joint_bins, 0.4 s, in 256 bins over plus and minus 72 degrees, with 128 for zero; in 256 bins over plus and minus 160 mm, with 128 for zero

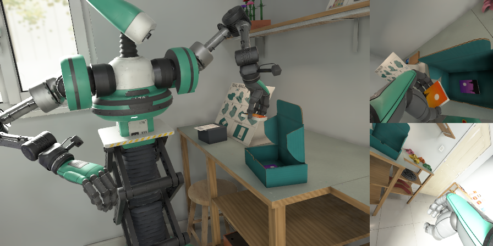R joints -6 69 -4 127 78 -35 -19, 433 -199 94, 22 22 -95, 65 69 31, 20, tips 15 29 124, 21 64 125, 4 64 125, -13 65 122, -27 67 110. L joints -3 129 5 127 110 -92 141, 319 361 210, -15 -19 -97, 31 -94 14, 51, tips 15 -14 124, 21 -80 126, 4 -80 125, -13 -79 121, -28 -76 109. Torso joints 241. Base. Camera 1078 -242 422, -90 38 -23, 41 91 -9

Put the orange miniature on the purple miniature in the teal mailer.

128 128 127 128 128 128 128 53 128 128 128 128 128 128 128 128 128 128 128 128 128 128 128 107 127 130 135 87 153 124 96 128 128 128 128 128 128 128 128 128 128 128 128 128 128 128 129 128 128 128
